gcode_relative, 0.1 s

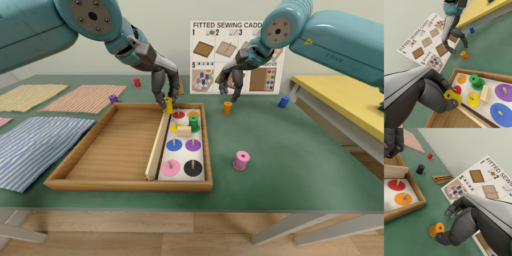R 708 -126 862, 0 0 -100, 94 35 0, 47, tips 15 16 124, 21 78 125, 4 78 125. L 620 67 887, 0 0 -100, -87 50 0, 20, tips 15 -28 125, 21 -62 125, 4 -64 125. Base. Head 0 42. Camera 302 0 1071, 74 0 -67, 0 -100 0

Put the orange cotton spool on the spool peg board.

T1 G91 G1 X0.0 Y-0.3 Z-11.1 A0.1 B0.2 C-0.2 S46.6
T2 G91 G1 X-3.3 Y-4.8 Z-4.1 A0.0 B0.0 C0.0 S5.0
